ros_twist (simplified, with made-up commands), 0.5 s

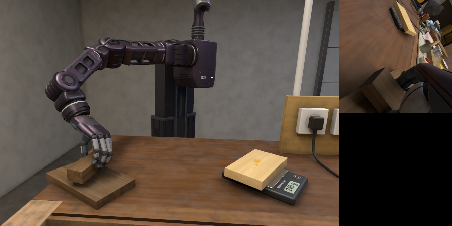R 289 -635 51, 10 -17 -98, 81 59 -2, 34, tips 11 13 104, 18 60 105, 4 59 106, -10 59 102, -23 57 92. Camera 763 -811 271, -74 65 -20, 66 75 2

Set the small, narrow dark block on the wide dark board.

twist: {linear: {x: 0.003, y: -0.009, z: -0.025}, angular: {x: -0.01, y: 0.01, z: -0.01}}
gripper: {position: 0.018}
thumb: {thumb_x: 0.000, thumb_y: 0.000, thumb_z: 0.000}
index: {index_x: 0.000, index_y: 0.000, index_z: 0.000}
middle: {middle_x: 0.000, middle_y: 0.000, middle_z: 0.000}
ring: {ring_x: 0.000, ring_y: 0.000, ring_z: 0.000}
little: {little_x: 0.000, little_y: 0.000, little_z: 0.000}
